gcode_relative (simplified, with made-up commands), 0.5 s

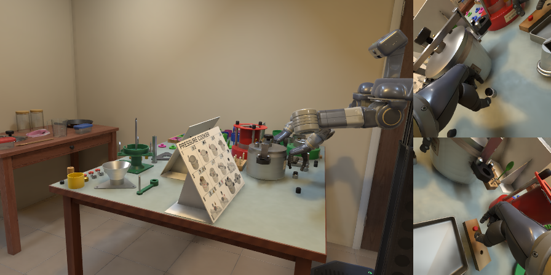R 490 -269 57, 0 0 -100, 75 66 0, 15, tips 15 26 124, 15 68 126, 6 43 74, -10 40 66, -22 39 59. L 382 -5 58, 0 0 -100, -99 15 0, 26, tips 15 -19 124, 15 -75 126, 7 -44 75, -10 -41 66, -21 -39 60. Base. Camera 368 1457 493, 32 -92 -21, -94 -33 4

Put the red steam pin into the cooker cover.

T1 G91 G1 X0.0 Y1.4 Z-20.5 A0.0 B0.0 C0.0 S15.6
T2 G91 G1 X0.0 Y0.0 Z0.0 A0.0 B0.0 C0.0 S26.2
